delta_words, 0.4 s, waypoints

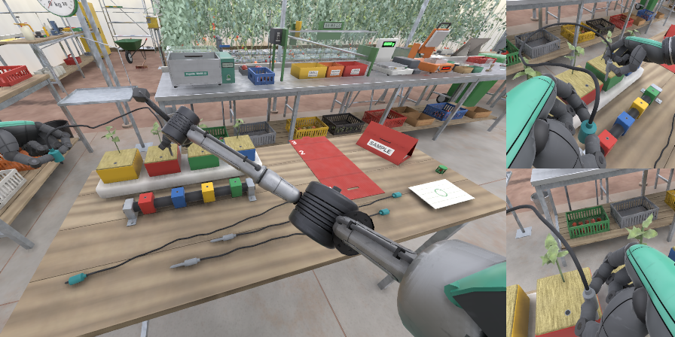R -258 322 501, -65 74 17, 24 -1 97, 3, tips 19 34 106, 19 59 108, 6 45 63, -10 44 56, -22 42 51. L -419 261 340, 73 66 -16, -24 3 -97, 5, tips 17 -33 106, 18 -60 107, 6 -45 62, -11 -43 55, -22 -42 51. Base. Head -16 35. Camera 1353, 1 64 77, 100 -2 0

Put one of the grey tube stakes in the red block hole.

R left 11 down 1 away 3 tipaway 1 tipleft 1 close 3t500506496i501492496m500500500r500500499l500500500 L close 5t500496498i501507496m500500500r500500500l501501500 B500500500
